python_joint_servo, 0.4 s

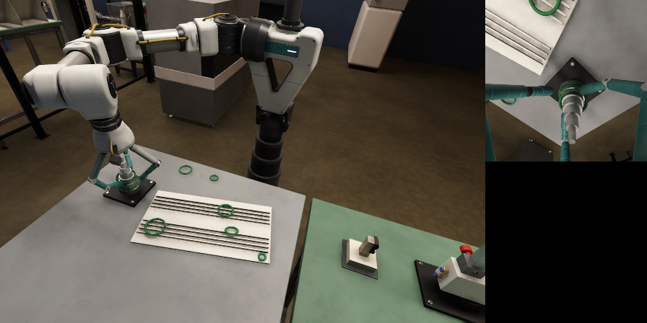R joints 88 48 -82 86 -92 102 -69, 544 -240 40, -15 -5 -99, 29 -96 0, 49, tips 0 -30 172, 27 15 172, -28 14 171. Torso joints 297. Camera 888 196 530, -73 -26 -63, -39 92 8
arm.servo_j([1.541, 0.838, -1.428, 1.506, -1.599, 1.772, -1.201])
arm.gripper.move(0.049)
arm.move_thumb(0.000, -0.030, 0.172)
arm.move_index(0.027, 0.015, 0.172)
arm.move_middle(-0.028, 0.014, 0.171)
torso.move(0.297)

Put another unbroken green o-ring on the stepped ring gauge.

arm.servo_j([1.525, 0.901, -1.411, 1.609, -1.626, 1.705, -1.166])
arm.gripper.move(0.046)
arm.move_index(0.025, 0.015, 0.172)
arm.move_middle(-0.026, 0.014, 0.171)
